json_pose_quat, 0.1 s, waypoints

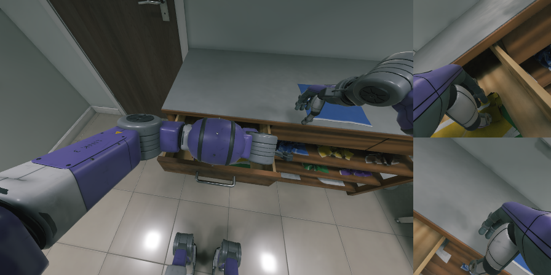R 548 -266 883, 0 0 -100, 100 2 0, 50, tips 14 14 124, 21 79 125, 4 79 125, -13 80 122. L 474 -113 739, 4 0 -100, -100 -1 -4, 20, tips 15 -30 125, 21 -64 126, 4 -65 126, -12 -65 121. Base. Head 8 56. Camera 177 10 1225, 55 8 -83, 14 -99 0
{"right": {"position": [0.548, -0.266, 0.883], "rotation": [0.001, 0.699, 0.715, 0.002], "gripper": 0.050, "thumb": [0.014, 0.014, 0.124], "index": [0.021, 0.079, 0.125], "middle": [0.004, 0.079, 0.125], "ring": [-0.013, 0.080, 0.122]}, "left": {"position": [0.474, -0.113, 0.739], "rotation": [0.012, -0.710, 0.704, -0.014], "gripper": 0.020, "thumb": [0.015, -0.030, 0.125], "index": [0.021, -0.064, 0.126], "middle": [0.004, -0.065, 0.126], "ring": [-0.012, -0.065, 0.121]}, "base": [0.000, 0.000, 0.000], "head": [0.140, 0.978]}

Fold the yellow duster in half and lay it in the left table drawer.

{"right": {"position": [0.547, -0.266, 0.883], "thumb": [0.015, 0.014, 0.124], "index": [0.021, 0.079, 0.126]}, "left": {"position": [0.474, -0.115, 0.743], "rotation": [0.012, -0.793, 0.609, -0.012], "thumb": [0.015, -0.029, 0.125], "ring": [-0.012, -0.066, 0.121]}, "head": [0.139, 0.976]}
